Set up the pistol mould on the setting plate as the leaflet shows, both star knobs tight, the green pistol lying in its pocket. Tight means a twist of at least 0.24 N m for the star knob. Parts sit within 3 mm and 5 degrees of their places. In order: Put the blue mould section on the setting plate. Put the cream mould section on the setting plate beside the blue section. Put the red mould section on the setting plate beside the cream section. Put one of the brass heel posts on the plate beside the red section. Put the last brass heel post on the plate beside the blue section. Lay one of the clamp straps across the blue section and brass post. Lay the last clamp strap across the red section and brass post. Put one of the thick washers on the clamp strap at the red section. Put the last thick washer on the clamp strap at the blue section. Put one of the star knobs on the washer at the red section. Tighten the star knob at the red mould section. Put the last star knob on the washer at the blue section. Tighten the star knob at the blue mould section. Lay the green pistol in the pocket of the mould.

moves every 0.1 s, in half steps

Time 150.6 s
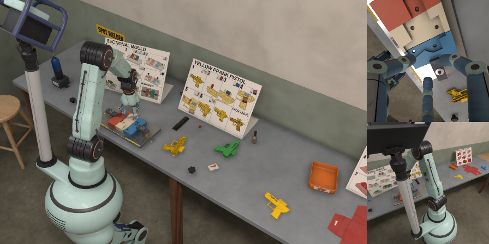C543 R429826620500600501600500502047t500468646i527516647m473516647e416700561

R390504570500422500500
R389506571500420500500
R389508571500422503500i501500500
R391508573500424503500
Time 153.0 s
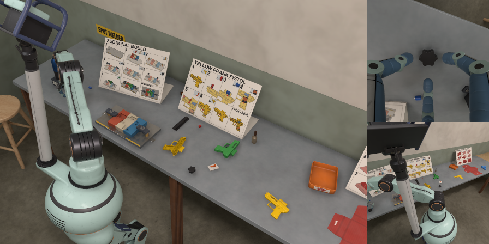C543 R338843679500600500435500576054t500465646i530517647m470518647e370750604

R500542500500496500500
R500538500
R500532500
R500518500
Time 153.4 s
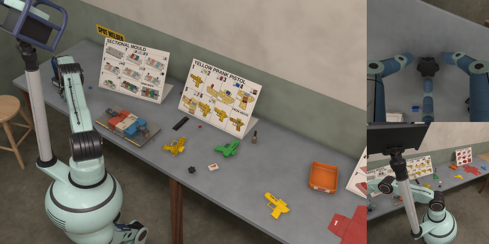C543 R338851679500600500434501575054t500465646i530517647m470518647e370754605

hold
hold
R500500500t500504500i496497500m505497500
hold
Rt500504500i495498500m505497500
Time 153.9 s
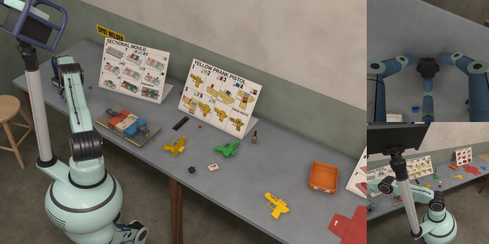C543 R338851679500600500434500575047t500468646i528515647m473516647e370755605

Rt500504500i495498500m505497500
Rt500504500i495498500m505497500
Rt500504500i496497500m505497500
Rt500504501i496497500m505497500
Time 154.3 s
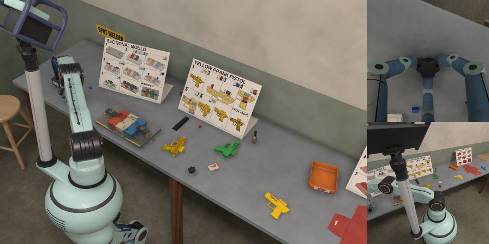C543 R338851679500600500434500575036t500473646i522513647m479513647e370755605

Rt500504501i495497500m505497500
Rt500502500i499500500m501499499
Rt500504498i494497497m507496497
Rt500508496i489494494m512493494
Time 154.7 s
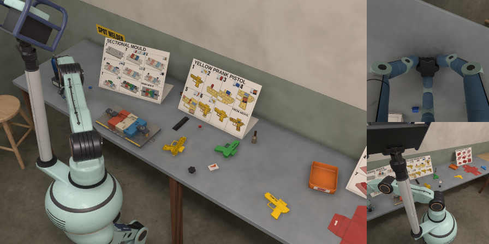C543 R338851679500600500434500575033t500474647i522512647m480512647e370755605

Rt500511495i485491492m516491492
Ri486492494
Rm514492493
hold
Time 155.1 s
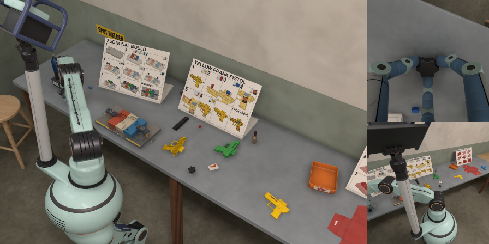C543 R338851679500600500434500575030t500475646i520512646m481511646e370755605

hold
R500496500
R500488500
R500464500
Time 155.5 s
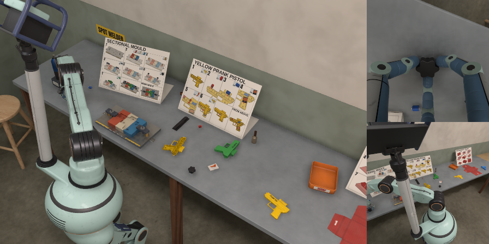C543 R338849679500600500434501575030t500475646i520512646m481511647e370754605

R501436499
R508406494500492500500
R521390489500478500500
R549414472500450500500
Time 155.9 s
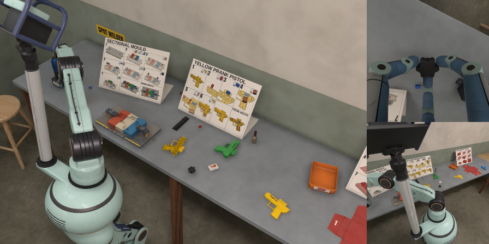C543 R341828677500600501424500565030t500475646i520512646m481511647e372742601

R576446457500424500500
R588476451500414500500
R592494449500410500500
R592502449499408499500
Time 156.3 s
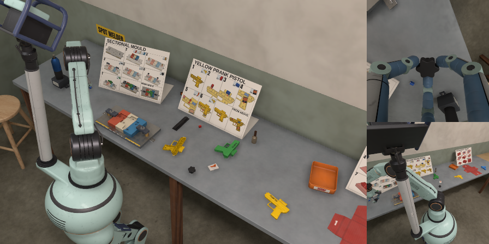C543 R361824666499600501400499505030t500475646i520512646m481511647e384724592

R588502451499410499500
R589504449499408499500
R589504449499410499500
R590504448499410499500
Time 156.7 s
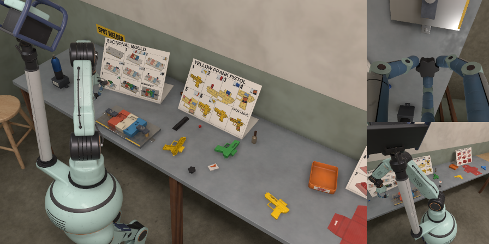C543 R381825655500600500420500440030t500475646i520512646m481511646e395715585

R589504449500410500500i487491493
R588508451500410500500
R578514455501418499500
R556528467500442497500
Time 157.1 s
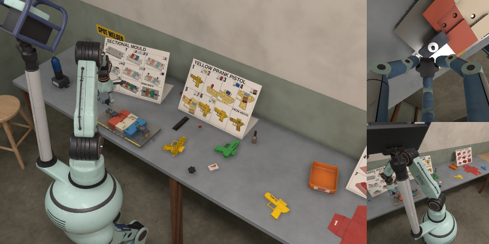C543 R399828644499600501471501404030t500475646i520511646m481511646e404709578

R529536484499468499500
R510526495
hold
R500500500501500499500
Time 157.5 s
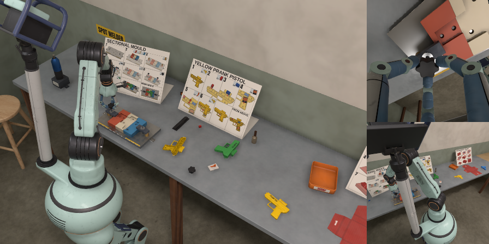C543 R401832643500600500480500402030t500475646i520511646m481511646e405710580

hold
R500500500
R500502500
R497510497
R494518497
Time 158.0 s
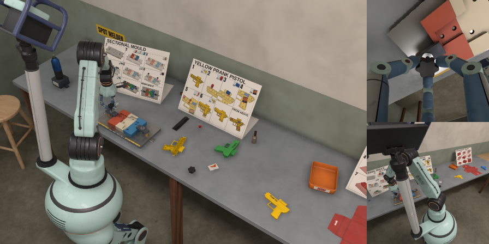C543 R401833643500600501480501402030t500475646i520511646m481511646e405710580

R496514499
hold
hold
hold
R500500500
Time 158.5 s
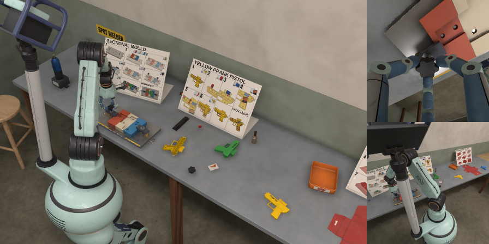C543 R400835643500600501480501402030t500475646i520511646m481511646e405711581

R500502500496500499500
R500506500
R499510501
R500508500
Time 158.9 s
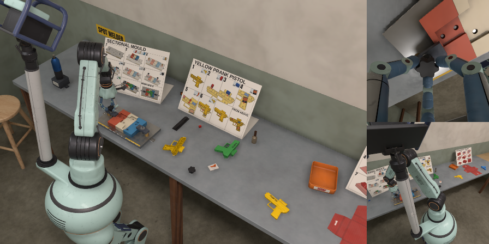C543 R400836643501600499480499402030t500475646i521511646m481511646e405712582

hold
hold
R500502500500524500500
R500502500499568499500
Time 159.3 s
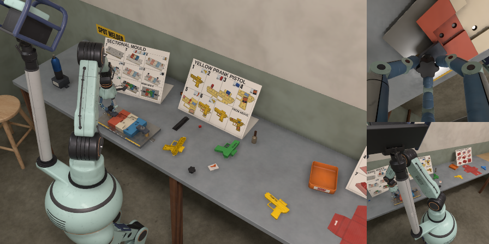C543 R400836643501600499465499406030t500475646i521511646m482511646e405712582

R501502499500598497500
R501502499500606497500
R500502497500608500500
R500502497500610500500
